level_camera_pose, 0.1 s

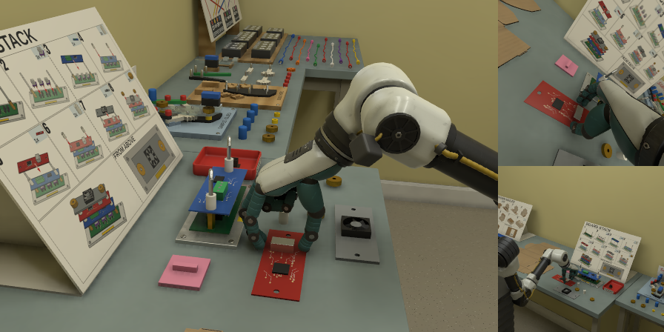R 54 356 582, 0 100 0, -98 0 17, 42, tips 15 18 124, 24 75 125, 6 75 126, -10 40 66, -22 39 59. Base. Camera 372, 1 40 92, 100 -3 0
R514589395500600500402500517042t500500500i500500500m500500500r500500500l500500500 B500500500

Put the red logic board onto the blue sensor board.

R514589395500600500402500517037t500505500i500495500m500494500
